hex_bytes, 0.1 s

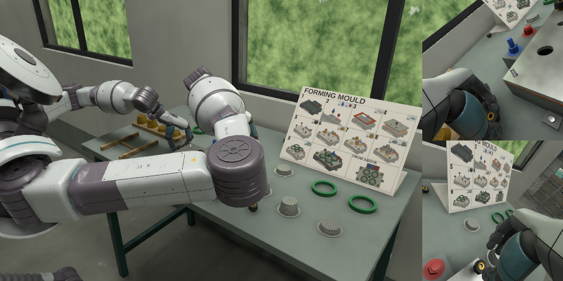R 77 507 1003, 0 100 0, 98 0 -19, 36, tips 21 30 153, 34 86 155, 9 86 155. L -152 629 1231, 0 100 -1, -94 0 -34, 20, tips 22 -38 153, 33 -78 154, 9 -79 154. Base. Camera 1511, -1 44 90, 100 3 0

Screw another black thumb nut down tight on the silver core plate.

800800800800800800B2A800800800800800800800800800800800800800800800F64800800800800800800800800800800800800
